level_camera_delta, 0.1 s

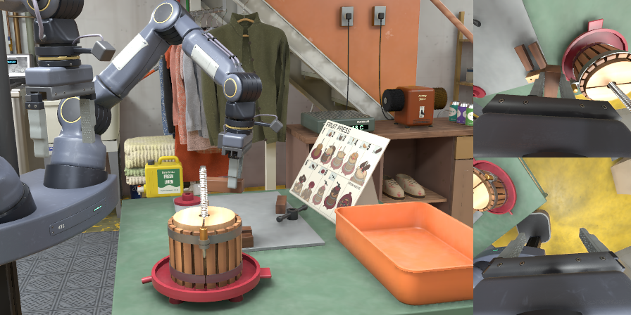R -276 160 859, 0 100 0, -34 0 -94, 110. L -11 335 1251, -10 99 3, -24 1 -97, 28. Base. Camera 1314, 0 22 98, 100 2 0

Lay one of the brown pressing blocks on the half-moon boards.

R500500500 L488487449500488500472 B500500500
